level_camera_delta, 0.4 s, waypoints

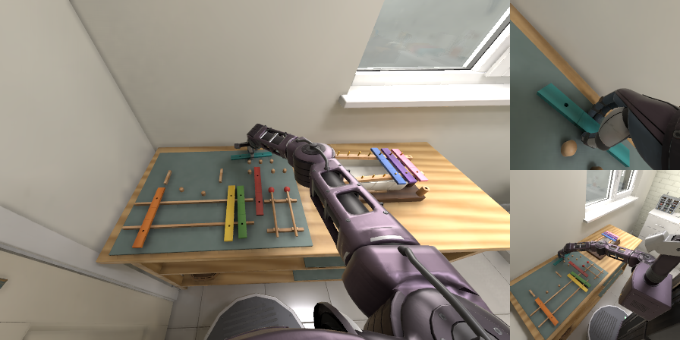R -17 533 590, -1 100 0, -15 0 99, 26, tips 13 20 105, 20 58 105, 5 58 105, -8 34 55, -18 33 50. Base. Head -13 47. Camera 553, 0 73 68, 100 0 0

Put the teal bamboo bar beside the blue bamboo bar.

R500497500499500500483t500505499i500496500m500496500r500500500l501500498 B500500500 E500500
